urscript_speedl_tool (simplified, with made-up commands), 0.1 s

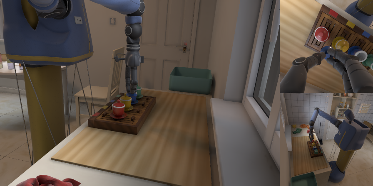R -24 292 990, 1 100 -1, -18 1 98, 3, tips 0 -13 177, 15 12 179, -15 11 178. Base. Camera 475, 1 30 95, 100 -4 0

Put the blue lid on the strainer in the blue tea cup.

speedl(in_tool([-0.040, 0.245, -0.033, 0.00, 0.00, 0.00]), a=5)
rq_move(255)
set_thumb([0.000, 0.000, 0.000])
set_index([0.000, 0.000, 0.000])
set_middle([0.000, 0.000, 0.000])
set_base([0.000, 0.000, 0.00])
